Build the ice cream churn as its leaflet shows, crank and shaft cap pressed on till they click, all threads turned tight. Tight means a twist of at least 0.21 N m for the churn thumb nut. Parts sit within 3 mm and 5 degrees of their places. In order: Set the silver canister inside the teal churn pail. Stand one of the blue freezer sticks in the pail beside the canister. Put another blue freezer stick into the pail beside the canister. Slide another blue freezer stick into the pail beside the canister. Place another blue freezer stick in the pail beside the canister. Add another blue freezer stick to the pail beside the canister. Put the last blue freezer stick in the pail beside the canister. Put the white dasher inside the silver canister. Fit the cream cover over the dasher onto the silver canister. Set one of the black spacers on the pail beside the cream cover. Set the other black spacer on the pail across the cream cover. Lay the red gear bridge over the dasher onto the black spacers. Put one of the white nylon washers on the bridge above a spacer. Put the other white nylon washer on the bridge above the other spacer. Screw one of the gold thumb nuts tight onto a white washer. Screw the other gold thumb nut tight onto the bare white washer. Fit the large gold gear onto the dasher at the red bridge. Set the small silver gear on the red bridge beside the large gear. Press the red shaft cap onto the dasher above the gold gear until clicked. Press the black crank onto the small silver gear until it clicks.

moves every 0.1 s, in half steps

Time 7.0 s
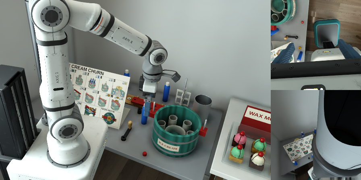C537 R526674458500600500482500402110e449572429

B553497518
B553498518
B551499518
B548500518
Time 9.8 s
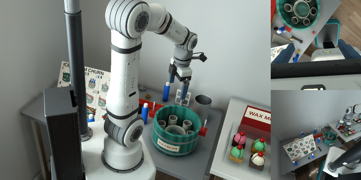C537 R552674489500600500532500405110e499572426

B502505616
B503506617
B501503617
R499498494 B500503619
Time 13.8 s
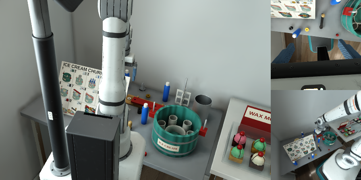C537 R496688525499600500598501480110e490573452

R603540532498502499500
R602538533
R601538532501502498500
R601538532
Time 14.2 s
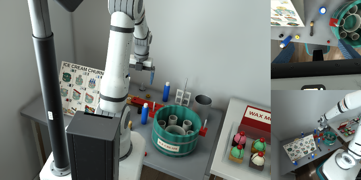C537 R518697532499600500598501479110e498576466

R601538532
R602540533
R602540533500502497500
R601538532
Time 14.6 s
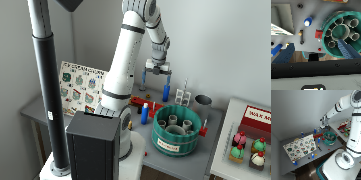C537 R539705539499600500598500478110e509583479

R601538532
R601540532501502498500
R601540532
R601538532
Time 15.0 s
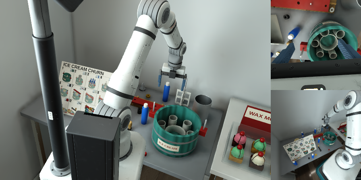C537 R561714545500600500597500477110e523592488

R601538532
R601540532500502500500
R599540534
R599540534501502498500
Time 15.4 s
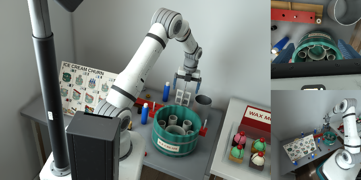C537 R582722552499600500597501476110e537606496

R601538532
R599538531
R592536531501502498500
R575530523
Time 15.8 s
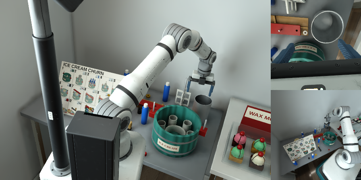C537 R603730559500600500597500475110e549623501

R554520518
R528510509
R509502504
hold
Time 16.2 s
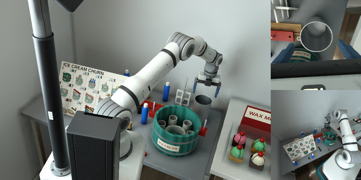C537 R611733561500600500597500475110e554631503

hold
R500522500
R502542501497500500500
R502550501
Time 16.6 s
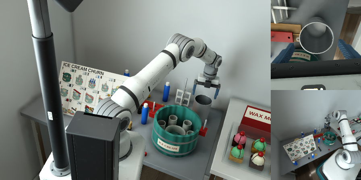C537 R611738562500600500597500475110e554634504

R500546500500500500500
R500542497
R501542498
R502540501
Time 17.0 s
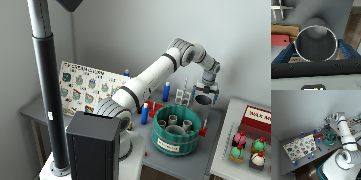C537 R611747562500600499597500475110e556640505

R500536500
R498522499
hold
hold
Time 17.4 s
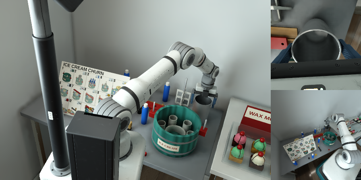C537 R611752562500600499597500475110e557643506

R500498500500500500483
hold
hold
hold
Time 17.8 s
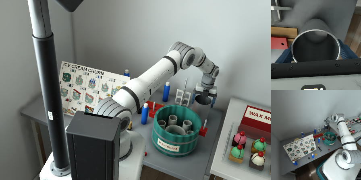C537 R611752562500600499597500475099e557643506

hold
hold
R500474500500500500493
R500444500500500500504
R500412500
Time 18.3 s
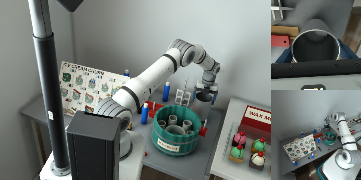C537 R611745562500600499597500475099e556640505

R500396500
R500390500
R495392496
R487394488
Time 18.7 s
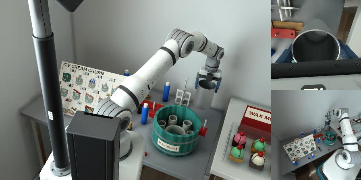C537 R611722561500600499597500475099e552627502

R478400476
R463414460
R447432444500502500500
R437456431
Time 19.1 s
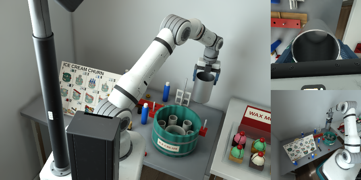C537 R602706551500600500597500474099e544609493

R431478424
R428496422
R427504424499502502500
R427508424
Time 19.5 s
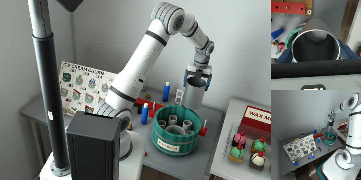C537 R586706535500600500596500473099e534594483

R428508422
R430508423
R434506428500502500500
R446504442
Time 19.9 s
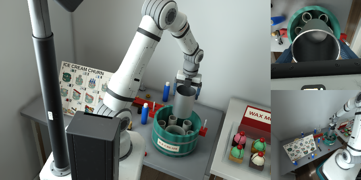C537 R572708519501600500596500472099e525585473

R461502459
R479502477
hold
hold
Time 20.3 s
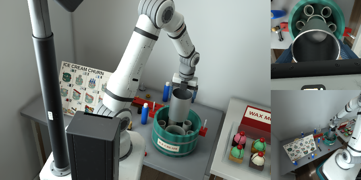C537 R568708515500600500596500472099e522583470

hold
R503522500
R505550496
R502578497
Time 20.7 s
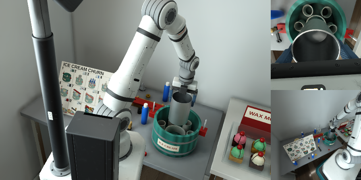C537 R569716515500600500596500472099e525585473

R500590497
R498588499
R500574500
R500554500
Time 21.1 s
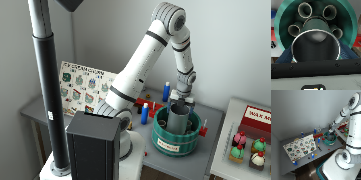C537 R569734515500600500596500472099e534594482

R498536499
R498532499
R500536497
R500540500
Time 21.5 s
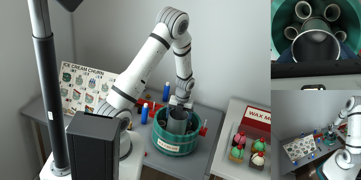C537 R569742514500600500596500472099e539599486

R500538500
R498532499
R501522498
R500510500
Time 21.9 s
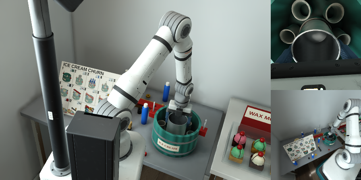C537 R569749515500600500596500472099e542604489

hold
R498498499
hold
hold
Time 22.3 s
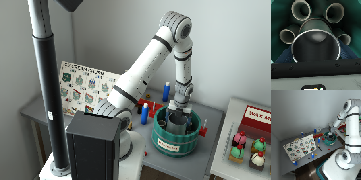C537 R569749515500600500596500472099e543605489

hold
R498500499500500500511
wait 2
R500500500
hold
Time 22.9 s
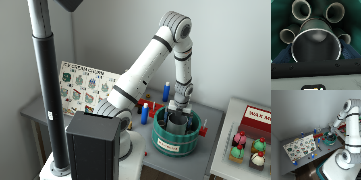C537 R568749514500600500596500472110e543605489

hold
hold
hold
R500470500
R500440500
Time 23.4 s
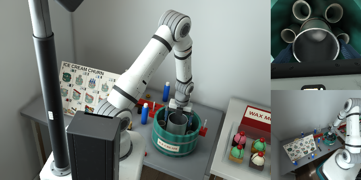C537 R569745515500600500596500472110e542603488

R496412502
R490398507500500500460
R476398522499500502460
R458410533499496502460
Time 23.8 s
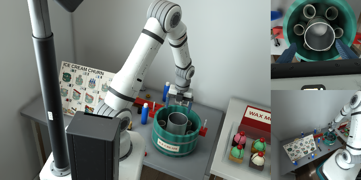C537 R565724518500600500596500473094e530591480

R438438551500490500460
R424464563500488500460
R414486569500488500464
R413500570500486500500
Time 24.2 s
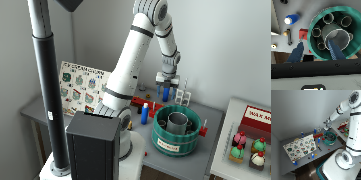C537 R548717531501600500598499481058e518586481

R414510569502486501500
R417520565500488503500
R428544556499490502500
R444566546500492500500
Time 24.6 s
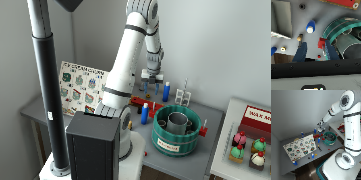C537 R531724544501600499599499490045e511590491

R468570526502496501500
R487556510
R497532500
hold
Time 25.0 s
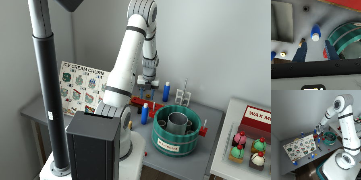C537 R528734546500600500600500491045e512597500

hold
hold
hold
hold
R500520500
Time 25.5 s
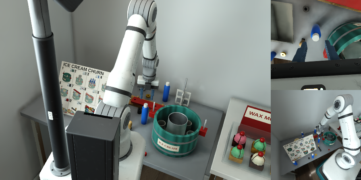C537 R528734546500600500600500491045e512597500

R500540500
R500546503
R499542502
R498540499
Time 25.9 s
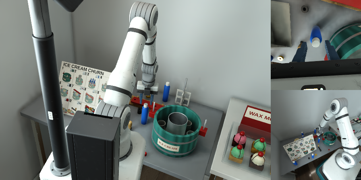C537 R528744546500600500600500491045e514602506

R501534498
R501520498
hold
hold
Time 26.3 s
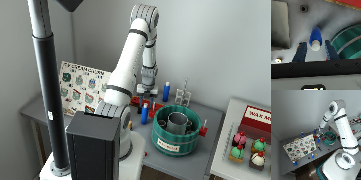C537 R528748546500600500600500491045e515605508

R500500500500500500472
hold
hold
hold
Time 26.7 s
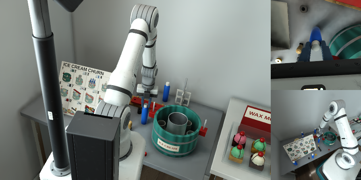C537 R528748546500600500600500491022e515605508

hold
hold
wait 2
R500472500
R500444500
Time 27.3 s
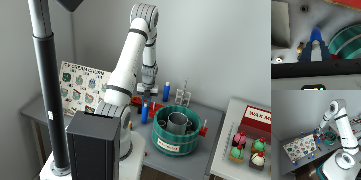C537 R529744547500600500600500491021e514604507

R500418500
R500402500
R500394503
R500394500
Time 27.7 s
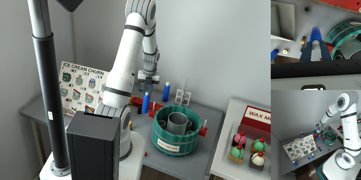C537 R528723546500600500600500491021e510592495

R500394500
R502394501
R504396498
R509398494
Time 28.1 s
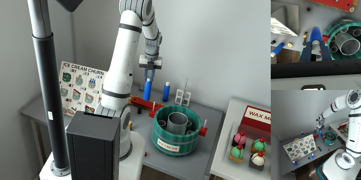C537 R529701546500600500600500491021e505583481

R525406483500498500500
R540418473500494500500
R549444467500482500500
R555472463500470500500
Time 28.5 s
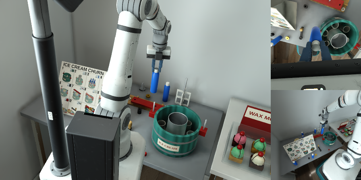C537 R538686540500600500600500500021e504578470

R562496456500466500500
R571510451498464499500
R578522445498464499500
R579530444500466500500
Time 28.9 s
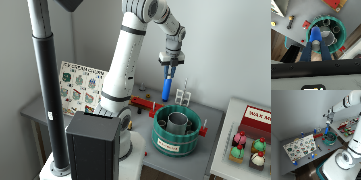C537 R553689529500600500596500526021e508578467

R582534443501466498500
R581534441501466498500
R581534441498466499500
R582534443498466499500
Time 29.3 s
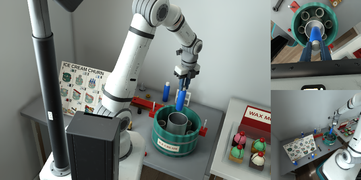C537 R571696517500600500587500550021e517580466

R579534447500466500500
R574530447500468500500
R562524456500474497500
R543518469498482499500
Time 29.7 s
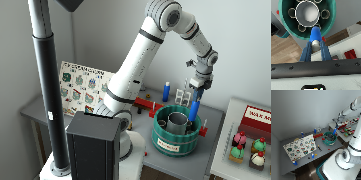C537 R585702507500600500574500567021e527584466

R521508485500490500500
R508500496
hold
hold
hold
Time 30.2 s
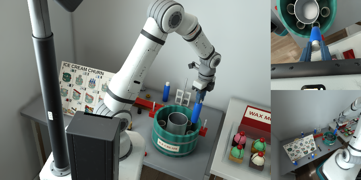C537 R587703506500600500572500569021e529584465

hold
R501526498
R501556498
R501580498
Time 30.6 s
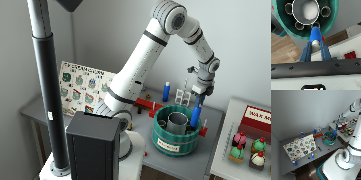C537 R588711506500600500572500569021e532586467

R500584497
R498570499
R500550500
R500538500
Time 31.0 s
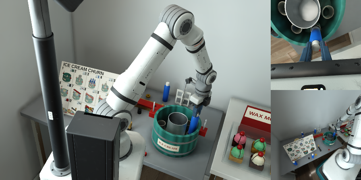C537 R588725505500600500572500569021e540593473

R498536499
R498550499
R500564500
R500564500
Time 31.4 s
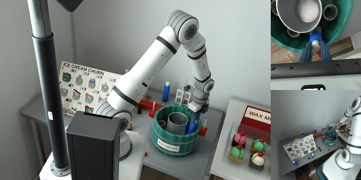C537 R588737505500600500572500569021e545599476

R500552500
R498536499
R498524499
R500512500
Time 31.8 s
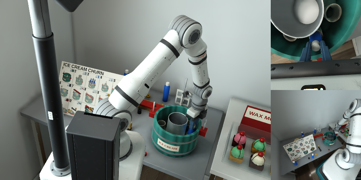C537 R587744505500600500573500569022e550604479

hold
hold
R501502498500500500513
R501500498
hold
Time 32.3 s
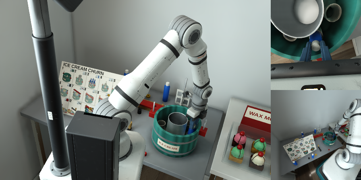C537 R587744505500600500572500569025e550604479

hold
hold
hold
hold
R499472502
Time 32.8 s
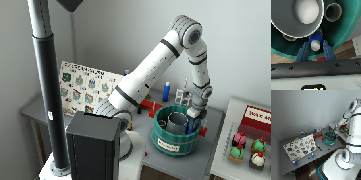C537 R588744505500600500572500569034e550604479

R499446504500502500510
R494430518500506500500
R490432537500510500500
R487456565500520500500
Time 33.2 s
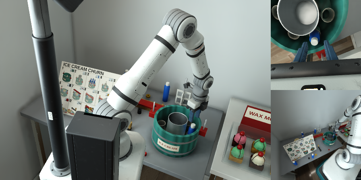C537 R586731509500600500575500566045e543597477

R480484585500530500500
R476502597500534500500
R475506601500534500500
R475506601500534500500
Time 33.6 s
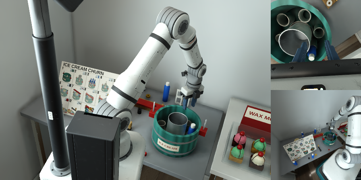C537 R582729529501600500589500546044e539600487

R476506599500534500500
R476508599502532501500
R475508601502532501500
R475506601500534500500
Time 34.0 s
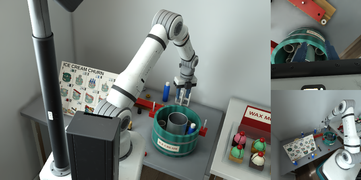C537 R576731551500600500597500523044e536607498

R475506601501534498500
R476508599501534498500
R476508599502534501500
R478506601502534501500
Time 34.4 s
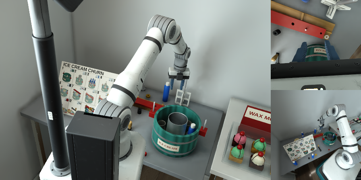C537 R571732572500600499600500498044e533617510

R476506599500532500500
R475506598501532498500
R477508592503530500500
R483506574502526501500
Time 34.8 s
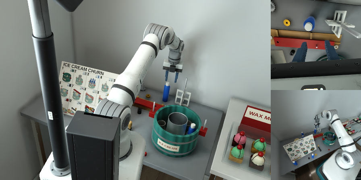C537 R566734594500600500597500474044e530631520

R488504553500518500500
R494500528501510498500
hold
R500498500502500501500
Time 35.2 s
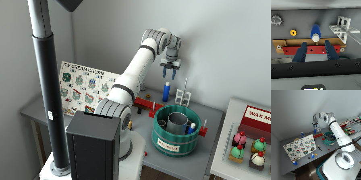C537 R564734601501600500594499465044e528638524

hold
hold
R500518500
R500536500
